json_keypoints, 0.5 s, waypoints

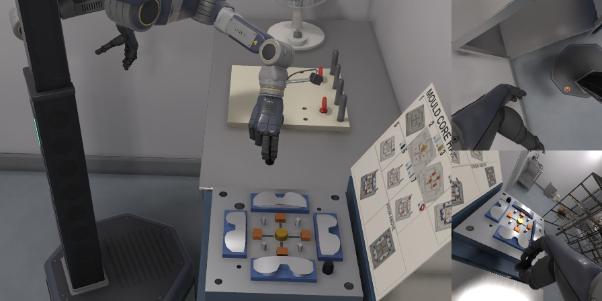R 337 -454 136, 0 0 -100, -57 -82 0, 16, tips 14 31 124, 24 61 125, 6 62 125, -10 43 56, -22 42 51. L 116 258 63, -67 14 -73, -75 -9 66, 96, tips 15 12 123, 21 -106 124, 4 -106 125, -13 -107 122, -28 -104 102. Base. Camera -244 -1524 1087, 31 72 -62, 92 -39 1
{"right": {"points": [336.8, -454.4, 256.1, 346.9, -439.2, 136.1, 326.5, -468.6, 136.0], "thumb": [14.0, 31.0, 124.1], "index": [23.9, 61.3, 125.5], "middle": [5.6, 62.2, 125.2], "ring": [-9.8, 43.3, 55.7], "little": [-22.0, 41.7, 51.1]}, "left": {"points": [196.4, 241.3, 150.5, 73.2, 252.4, 100.9, 159.6, 263.0, 24.3], "thumb": [15.1, 12.0, 123.1], "index": [21.1, -105.7, 124.2], "middle": [4.0, -106.2, 125.3], "ring": [-12.5, -106.9, 121.5], "little": [-28.1, -104.4, 102.2]}, "base": [0.0, 0.0, 0.000]}

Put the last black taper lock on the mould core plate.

{"right": {"points": [248.1, -512.9, 244.2, 256.8, -507.8, 124.1, 237.7, -517.2, 124.3], "thumb": [16.6, 48.9, 118.3], "index": [22.1, 52.0, 122.5], "middle": [5.6, 54.6, 121.9], "ring": [-9.9, 42.7, 55.8], "little": [-21.7, 41.7, 51.1]}, "left": {"points": [196.2, 240.9, 151.0, 73.0, 252.0, 101.3, 159.5, 262.6, 24.7]}, "base": [0.1, 0.0, 0.000]}
